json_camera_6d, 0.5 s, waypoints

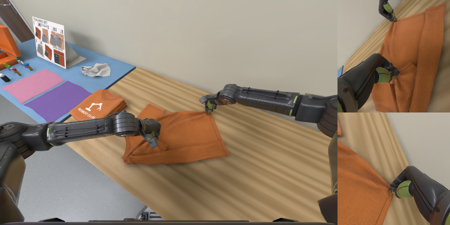R 214 -9 734, 3 69 72, -18 -71 68, 0, tips 13 39 125, 17 50 125, 4 48 126, -13 47 122, -28 49 109. L -68 119 606, -4 68 73, -61 56 -56, 0, tips 16 -46 124, 24 -51 126, 3 -48 126, -13 -47 122, -28 -49 109. Base. Head 0 50. Camera 590, 0 -64 -77
{"right": {"position": [0.214, -0.009, 0.734], "rotation": [-0.984, 0.147, -0.102, -0.177, -0.710, 0.682], "gripper": 0.000, "thumb": [0.013, 0.039, 0.125], "index": [0.017, 0.050, 0.125], "middle": [0.004, 0.048, 0.126], "ring": [-0.013, 0.047, 0.122], "little": [-0.028, 0.049, 0.109]}, "left": {"position": [-0.068, 0.119, 0.606], "rotation": [0.795, 0.462, -0.394, -0.606, 0.565, -0.560], "gripper": 0.000, "thumb": [0.016, -0.046, 0.124], "index": [0.024, -0.051, 0.126], "middle": [0.003, -0.048, 0.126], "ring": [-0.013, -0.047, 0.122], "little": [-0.028, -0.049, 0.109]}, "base": [0.000, 0.000, 0.000], "head": [0.000, 0.873]}

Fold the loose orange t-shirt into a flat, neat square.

{"right": {"position": [0.214, -0.009, 0.734], "rotation": [-0.984, 0.148, -0.102, -0.177, -0.710, 0.682], "gripper": 0.000, "thumb": [0.017, 0.063, 0.115], "index": [0.020, 0.036, 0.120], "middle": [0.005, 0.041, 0.122], "ring": [-0.013, 0.047, 0.122], "little": [-0.028, 0.050, 0.109]}, "left": {"position": [-0.070, 0.110, 0.616], "rotation": [0.837, 0.418, -0.355, -0.544, 0.559, -0.625], "gripper": 0.000, "thumb": [0.017, -0.066, 0.116], "index": [0.020, -0.038, 0.120], "middle": [0.005, -0.041, 0.122], "ring": [-0.013, -0.046, 0.122], "little": [-0.027, -0.049, 0.109]}, "base": [0.000, 0.000, 0.000], "head": [0.002, 0.873]}
